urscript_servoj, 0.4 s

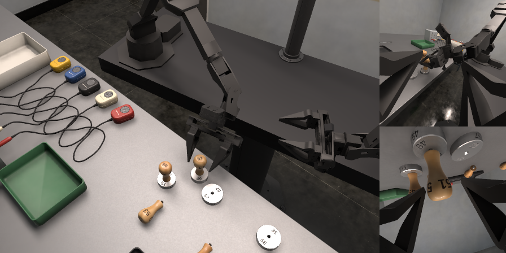R joints 69 37 90 -74 54 115, 400 -28 74, 84 3 -54, -4 100 1, 60. L joints 45 6 150 153 68 11, 282 128 180, 35 -94 0, -94 -35 0, 66. Camera 796 194 756, -54 -35 -76, -53 85 -1
servoj([1.2005, 0.6406, 1.5766, -1.2835, 0.9351, 2.0097]) # right
rq_move(23) # right
servoj([0.7838, 0.1004, 2.6144, 2.6739, 1.1897, 0.1870]) # left
rq_move(2) # left

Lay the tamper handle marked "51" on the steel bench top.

servoj([1.2018, 0.6429, 1.5732, -1.2828, 0.9391, 2.0095]) # right
rq_move(170) # right
